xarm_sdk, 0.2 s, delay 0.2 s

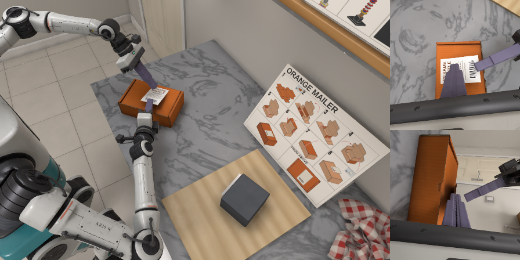R 531 -72 902, 71 67 -20, 20 8 98, 0. L 590 -34 933, 19 -51 -84, -88 -46 8, 0. Base. Camera 148 -666 1694, 42 39 -82, 67 -74 0
right.set_servo_cartesian([531.5, -72.3, 902.3, 101.8, -4.6, 132.4])
right.set_gripper_position(1)
left.set_servo_cartesian([589.9, -33.7, 932.7, 174.3, -32.3, -59.2])
left.set_gripper_position(0)
base.move(0.0, 0.0, 0.0)

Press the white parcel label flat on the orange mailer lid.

right.set_servo_cartesian([530.5, -73.3, 894.4, 101.0, -4.2, 132.5])
right.set_gripper_position(0)
left.set_servo_cartesian([596.1, -47.4, 902.3, 174.5, -32.5, -59.2])
left.set_gripper_position(2)
base.move(-0.1, 0.0, 0.0)
